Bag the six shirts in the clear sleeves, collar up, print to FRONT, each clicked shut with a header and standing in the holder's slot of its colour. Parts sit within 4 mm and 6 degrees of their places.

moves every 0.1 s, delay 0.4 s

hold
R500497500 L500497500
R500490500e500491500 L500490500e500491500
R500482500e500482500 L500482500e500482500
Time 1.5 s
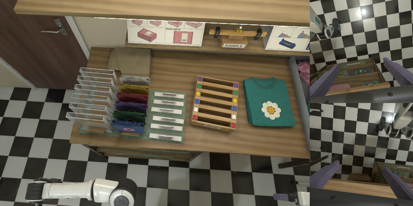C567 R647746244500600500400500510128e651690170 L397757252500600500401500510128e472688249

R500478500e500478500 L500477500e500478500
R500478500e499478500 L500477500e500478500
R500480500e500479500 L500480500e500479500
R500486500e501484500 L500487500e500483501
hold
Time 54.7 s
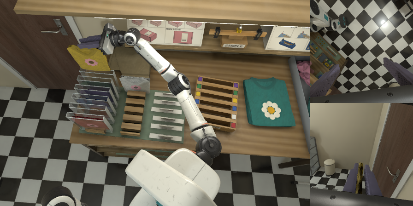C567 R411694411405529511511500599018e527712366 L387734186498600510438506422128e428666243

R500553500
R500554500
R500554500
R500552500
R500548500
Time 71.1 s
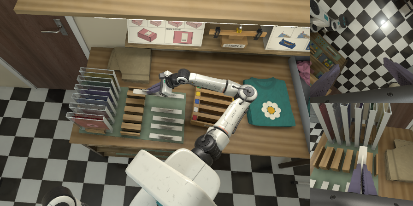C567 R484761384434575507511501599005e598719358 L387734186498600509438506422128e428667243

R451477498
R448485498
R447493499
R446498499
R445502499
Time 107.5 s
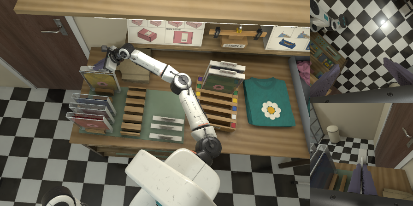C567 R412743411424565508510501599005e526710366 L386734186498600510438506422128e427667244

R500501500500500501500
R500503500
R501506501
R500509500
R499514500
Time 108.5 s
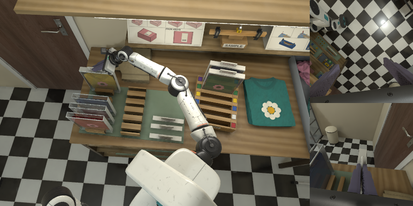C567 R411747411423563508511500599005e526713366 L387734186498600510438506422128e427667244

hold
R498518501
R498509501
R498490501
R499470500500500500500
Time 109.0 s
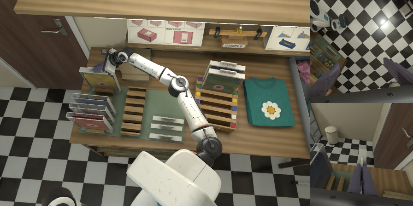C567 R411747411423563509511500599005e526714366 L387734185498599510438506422128e427667244

R502453499
R508455498
R521472498e525485507
R535488498
R547497496500501501500
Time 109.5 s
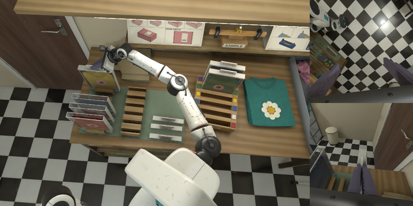C567 R412734411423563508511500599005e525708365 L387734186498600510438506422128e427667244

R553499494
R554500493499500500500
R554499494
R554499494499500500500
R554499494500501500500
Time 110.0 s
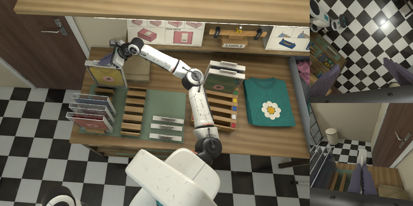C567 R431729409423562511513499599005e549705370 L387734186498600510438506422128e427667244

R554499494
R554499494
R554500494499500500500
R554500494500501500500
R555499494
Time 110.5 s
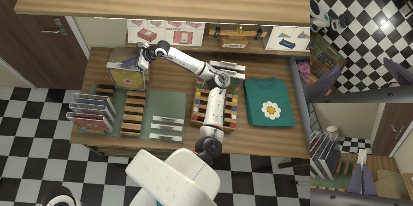C567 R461729406423563511514500599005e578709367 L387734186498600510438506422128e427667243

R555499494
R554500494499500500500
R554499495499501499500
R554499495e528510472
R554498494e525512472 Le501498500
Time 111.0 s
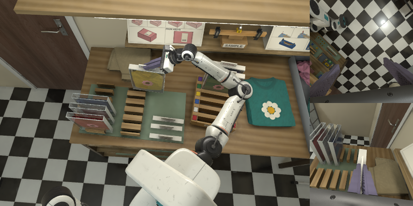C567 R491729402423563513516499599005e602713355 L387734186498600510438506422128e427667243

R554498495500501499500
R554499495
R555500494500501499500
R554498495
R554498495500501499500e511511478
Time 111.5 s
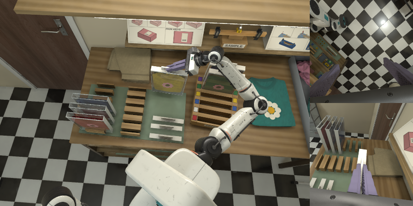C567 R524729399424564514518500598005e617718339 L387734186498600510438506422128e428666243

R554498495
R554498495499501499500
R554498495
R554499495500501499500
R553499495e504501489
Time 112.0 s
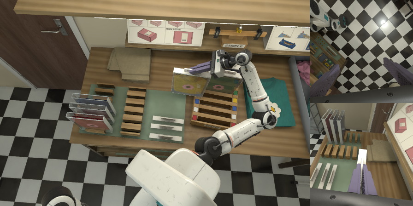C567 R554729395425565515520500598005e625724325 L387734186498600510438506422128e428667243

R551499494500500499500e504495490
R546500494500500498500e506483486
R534500495e506479486
R521499496e504483491
R509499499
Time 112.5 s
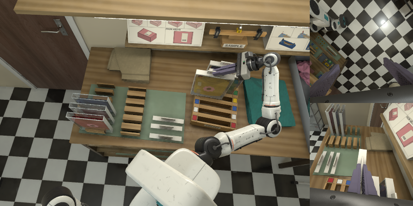C567 R583729392427566516521500598005e628723318 L387734186498600510438506422128e428667243

hold
R500499500
hold
hold
hold
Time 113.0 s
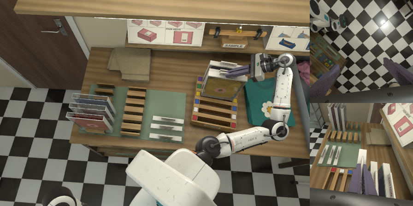C567 R591729391428567516521500598005e630717313 L387734186498600509438506422128e428667243

R500501500499501499500
R500503500
R498506500
R497509500
R498511501
R500513500500500501500
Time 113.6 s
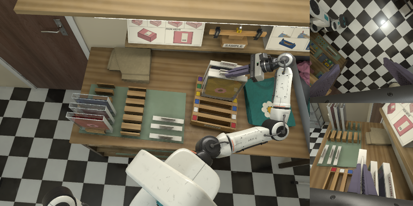C567 R591730391428568516522500598005e630717313 L387734186498600510438506422128e428667243

R505518499500500503500
R510522498500500505500
R510521497501500504500
R506517498501500503500
R503509499500500501500
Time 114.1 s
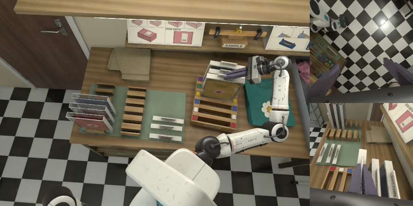C567 R591737391427567516521500598005e630720311 L387734186498600510438506422128e428667243

hold
hold
hold
R500500500500500500500
hold
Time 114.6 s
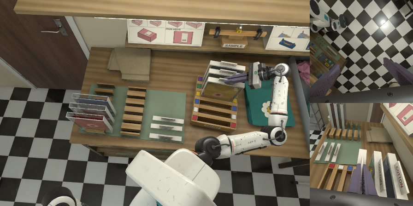C567 R594744390424563517521500598005e630724309 L386734186498600510438506422128e428667243

hold
hold
hold
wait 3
R500500500500500500517
hold
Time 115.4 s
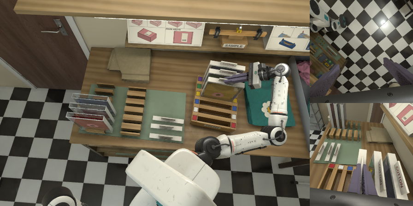C567 R594744390424563517521500598005e630724309 L387734186498600510438506422128e428667243

hold
hold
hold
hold
R499499500
R495495501
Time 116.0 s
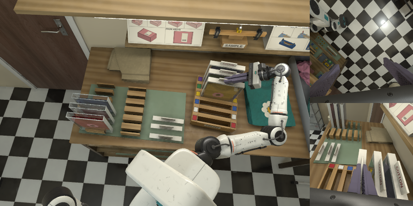C567 R594744390424563517521500598021e630724309 L387734186498600510438506422128e428667243

R488490502
R475483501
R464479498500499499500
R456485490499498498500
R451495483499496498500
R450502479500495499500e501503495
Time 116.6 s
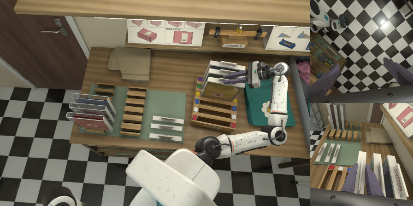C567 R590741391424563517521500598022e630722309 L387734186498600510438506422128e428667243

R451507479500495499500e500505498
R452513480500496499500e499504501
R453520481499496498500e500502501
R456526481499495498500
R457529482500495499500
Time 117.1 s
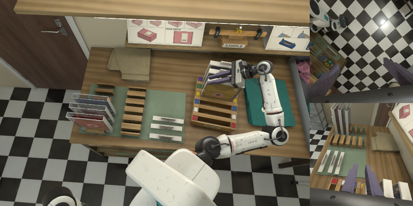C567 R562737382426566511515500599022e631722308 L387734186498600509438506422128e428667243

R458530482500496499500
R458530481500496498500
R458530481500495498500e495497519
R459529480500495498500e494497522
R459529480500496498500e491494527
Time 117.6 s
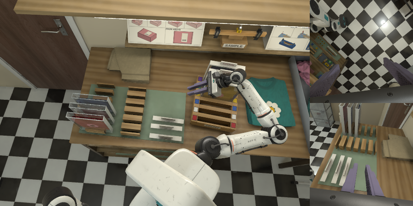C567 R537751372428569504506500600022e630721311 L387734186498600509438506422128e428667243

R459529478500496498500e487491532
R459529478501496498500e483493535
R460528478501496498500
R462527479500496498500
R466524481500497498500
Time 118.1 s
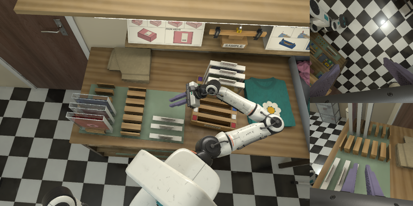C567 R516766362430572498498501600022e625718325 L387735186498600510438506422128e428667243

R475517486500498499500
R485510492
R494505497501499500500
hold
R500500500500500500500
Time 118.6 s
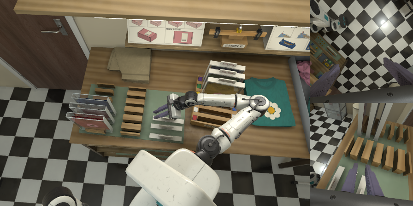C567 R494781350434574493491501600022e612716346 L386734186498600509438506422128e428667243

hold
hold
B500500498
B501500488
B503500471
R501500501 L500500502 B505500455
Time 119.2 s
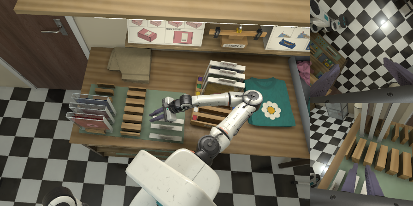C567 R492782349434574493490500600022e610717347 L387734186498600510438506422128e428667243

B506500445
R501500501 B506500443
L500500500 B506499449
B504499462
B502500480
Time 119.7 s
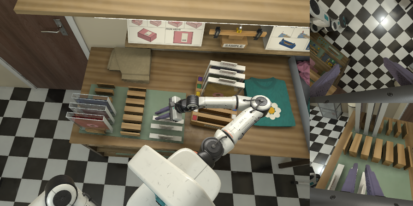C567 R505782353433575502503500600022e622717337 L379734205499600510429506430128e428667257

R499500499 L500500498
hold
hold
hold
hold
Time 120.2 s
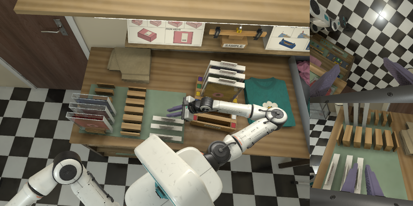C567 R517782356434574510515500599022e632717325 L375734224500600509421506439128e429668270

hold
R500507500
R500516500
R500526500
R500533500
R500529500
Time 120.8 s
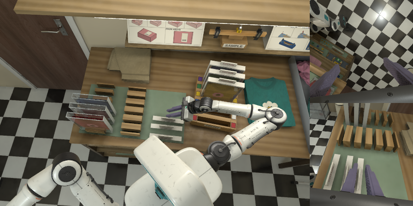C567 R517782356434574510515500599022e631717326 L375734224500600510421506439128e429667269

R500519500
R500509500
hold
hold
R501509500500499500500
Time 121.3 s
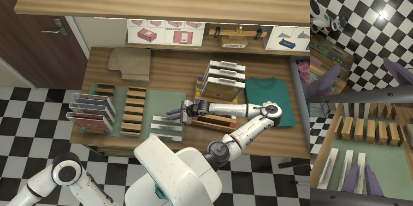C567 R517797356434574510515500599022e628718331 L375734224500600510421506439128e429667269

R501518500
R501521500
R500518500
R500511500501500500500
hold
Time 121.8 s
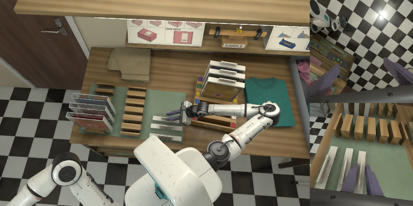C567 R517802356434574509514500599022e627719332 L375734224500600510421506439128e429667269

hold
R500499501500500500478
hold
hold
hold
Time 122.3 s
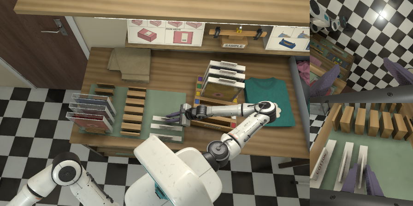C567 R517807356434574509514500599022e625720334 L375734224500600510421506439128e429667269

hold
hold
hold
hold
R500490500
